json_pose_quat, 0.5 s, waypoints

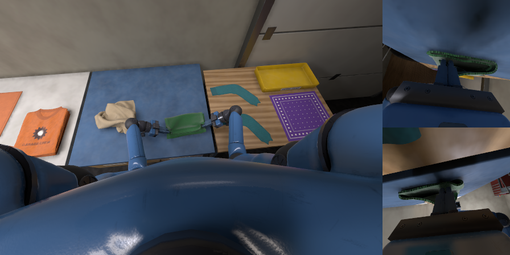R 430 -133 833, -4 78 -62, -100 -3 3, 4. L 413 123 833, -3 -79 -62, 100 -1 -3, 5. Base. Head -6 67. Camera 88 -6 1635, 38 -4 -92, -11 -99 0
{"right": {"position": [0.430, -0.133, 0.833], "rotation": [0.294, -0.639, 0.633, 0.323], "gripper": 0.004}, "left": {"position": [0.413, 0.123, 0.833], "rotation": [0.296, 0.634, 0.637, -0.322], "gripper": 0.005}, "base": [0.000, 0.000, 0.000], "head": [-0.106, 1.174]}

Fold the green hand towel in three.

{"right": {"position": [0.430, -0.133, 0.834], "gripper": 0.022}, "left": {"position": [0.413, 0.124, 0.832], "gripper": 0.023}}
